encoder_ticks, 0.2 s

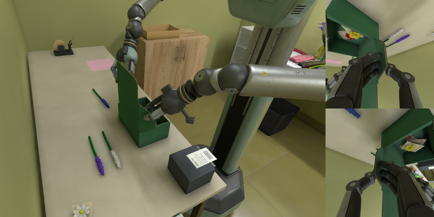R joints 44 56 -69 101 -30 -14 -33, 585 -175 186, 48 49 -73, -78 62 -9, 0, tips 0 -10 145, 23 6 146, 0 7 146, -23 8 147. L joints 36 44 -59 102 -36 -26 -35, 579 85 182, 47 -50 -73, 78 62 8, 0, tips 0 12 144, 23 -4 145, 0 -5 146, -23 -7 146. Torso joints 921. Base. Camera 840 545 602, -46 -67 -59, -86 50 10
2543,2689,1258,3203,1707,1890,1671,0,0,-10,145,23,6,146,0,7,146,-23,8,147,2454,2547,1381,3204,1637,1757,1649,0,0,12,144,23,-4,145,0,-5,146,-23,-7,146,921,0,0,2048

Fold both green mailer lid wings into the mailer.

2516,2685,1272,3238,1723,1817,1768,0,0,1,139,23,3,145,0,2,144,-23,0,143,2429,2532,1395,3232,1647,1684,1742,0,0,1,139,23,-2,144,0,2,143,-23,-1,144,921,0,0,2048
